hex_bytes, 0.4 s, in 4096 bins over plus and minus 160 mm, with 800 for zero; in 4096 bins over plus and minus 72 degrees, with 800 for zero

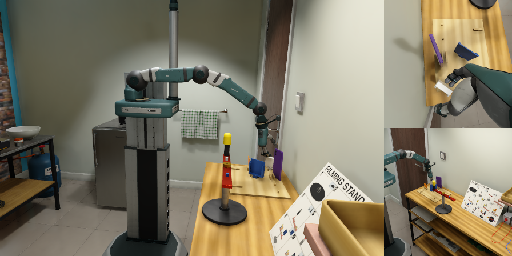R 442 382 1243, 64 69 34, -51 71 -48, 58, tips 15 10 124, 24 83 125, 6 83 125. Base. Camera 511, 0 21 98, 100 -2 0

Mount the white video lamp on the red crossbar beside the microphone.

7F982681D8008008006AC7FF81B8008007E58007F67E880A800800800
